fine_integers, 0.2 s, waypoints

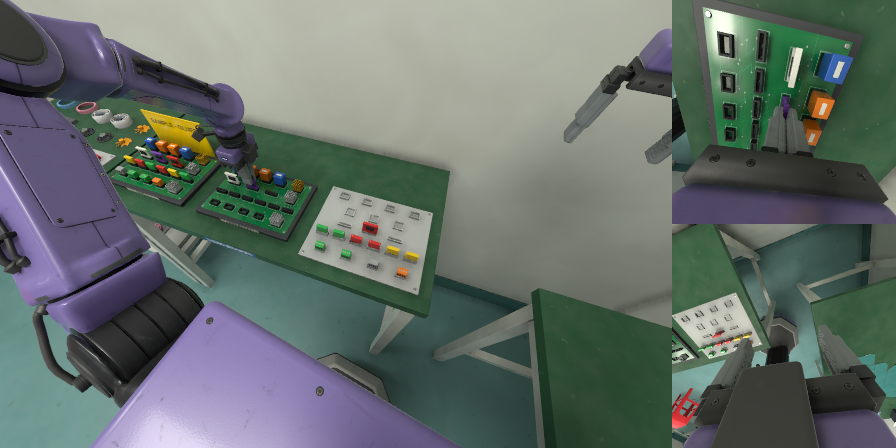R 569 -188 321, 0 0 -100, 0 -100 0, 94. L 448 482 53, 0 1 -100, 99 12 0, 6. Camera 112 32 542, 51 27 -82, 46 -89 0
56882,-18766,32116,-31409,2,-32,9400,44807,48221,5324,-20802,-23519,-128,587

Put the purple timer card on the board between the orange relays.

57042,-18705,32031,-31416,6,-5,9400,44848,48213,5008,-20886,-23494,-15,0
